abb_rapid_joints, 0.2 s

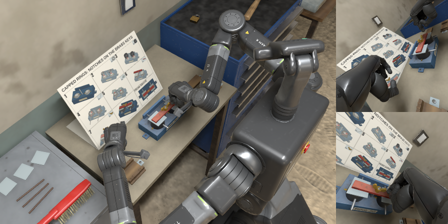R joints 102 12 -110 125 43 -105 127, 415 -24 131, 33 -8 -94, 92 -22 34, 0, tips 21 43 80, 19 41 122, 6 43 75, -10 40 66, -23 39 60. L joints 26 69 -28 118 89 -38 -19, 448 225 120, 27 -31 -91, -62 67 -41, 9, tips 17 -30 106, 18 -64 108, 6 -44 74, -10 -40 66, -21 -39 59. Torso joints 304. Base. Camera -118 660 1157, 39 -48 -78, -77 -63 0
T_ROB_R: MoveAbsJ [101.9,11.9,-109.8,125.4,42.7,-105.5,127.3], vmax, fine, tool0;
T_ROB_R: g_MoveTo 0.0;
T_ROB_R: Set_thumb [20.9,43.4,80.4];
T_ROB_R: Set_index [18.6,41.4,122.2];
T_ROB_R: Set_middle [5.8,43.1,74.9];
T_ROB_R: Set_ring [-10.3,40.1,66.4];
T_ROB_R: Set_little [-22.6,38.8,60.0];
T_ROB_L: MoveAbsJ [26.3,68.8,-28.1,117.6,89.3,-37.7,-19.3], vmax, fine, tool0;
T_ROB_L: g_MoveTo 9.3;
T_ROB_L: Set_thumb [17.5,-29.8,106.4];
T_ROB_L: Set_index [17.9,-64.3,108.0];
T_ROB_L: Set_middle [6.0,-44.0,74.3];
T_ROB_L: Set_ring [-9.8,-40.3,66.1];
T_ROB_L: Set_little [-21.2,-39.4,59.4];
Set_torso [303.9];
Set_base [0.0,0.0,0.0];

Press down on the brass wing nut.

T_ROB_R: MoveAbsJ [101.9,12.0,-109.8,125.4,42.7,-105.5,127.3], vmax, fine, tool0;
T_ROB_R: Set_thumb [21.2,44.3,80.6];
T_ROB_R: Set_index [17.7,45.7,123.3];
T_ROB_R: Set_middle [5.8,43.1,74.8];
T_ROB_R: Set_ring [-10.1,39.8,67.1];
T_ROB_R: Set_little [-22.2,38.8,60.5];
T_ROB_L: MoveAbsJ [26.3,68.8,-28.1,117.6,89.2,-37.6,-19.3], vmax, fine, tool0;
T_ROB_L: g_MoveTo 9.2;
T_ROB_L: Set_thumb [17.6,-29.8,106.4];
T_ROB_L: Set_index [18.1,-63.9,108.0];
T_ROB_L: Set_middle [6.0,-44.0,74.2];
T_ROB_L: Set_ring [-9.8,-40.4,66.3];
T_ROB_L: Set_little [-21.2,-38.6,60.0];
Set_base [0.2,0.1,0.0];
